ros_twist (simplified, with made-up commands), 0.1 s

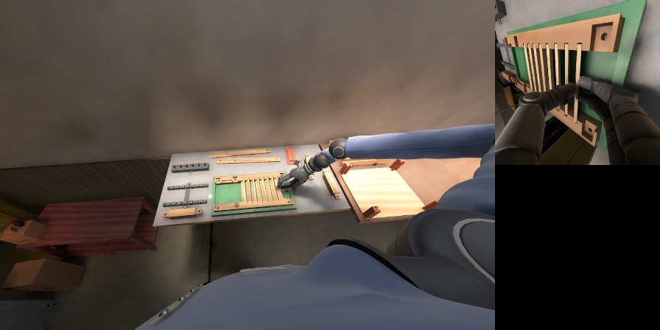R 553 -336 44, 10 61 -79, -14 -77 -62, 0, tips 0 -12 176, 15 10 178, -15 10 177. Base. Head -15 50. Camera 129 -30 836, 61 -16 -77, -26 -97 0

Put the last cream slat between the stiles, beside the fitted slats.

twist: {linear: {x: 0.002, y: 0.010, z: -0.009}, angular: {x: 0.00, y: 0.00, z: 0.00}}
gripper: {position: 0.000}
thumb: {thumb_x: 0.000, thumb_y: 0.000, thumb_z: 0.000}
index: {index_x: 0.000, index_y: 0.000, index_z: 0.000}
middle: {middle_x: 0.000, middle_y: 0.000, middle_z: 0.000}
cmd_vel: {linear: {x: 0.000, y: 0.000}, angular: {z: 0.00}}
head: {pan: 0.00, tilt: 0.00}
